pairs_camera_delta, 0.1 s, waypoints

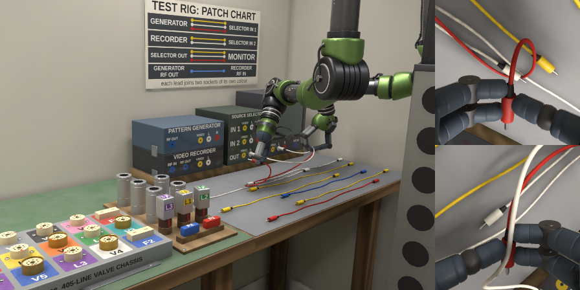R 337 23 1493, -39 91 14, -89 -34 -29, 4, tips 0 -10 126, 12 11 130, -12 11 130. L 127 60 1307, -20 92 34, -29 27 -92, 4, tips 0 12 126, 12 -8 129, -12 -10 130. Base. Camera 413, 3 -98 -21

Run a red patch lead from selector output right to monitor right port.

R: position x=-2 y=-7 z=+48 rotation rx=+1.7 ry=-21.0 rz=+0.1 grip=-4 thumb thumb_x=+0 thumb_y=+8 thumb_z=-4 index index_x=+0 index_y=-9 index_z=-5 middle middle_x=+0 middle_y=-10 middle_z=-5 | L: position x=+54 y=-16 z=+98 rotation rx=-4.8 ry=+19.0 rz=+2.9 grip=-4 thumb thumb_x=+0 thumb_y=-9 thumb_z=-5 index index_x=+0 index_y=+8 index_z=-5 middle middle_x=+0 middle_y=+9 middle_z=-5 | base forward=+0 left=+0 turn_left=+0.0
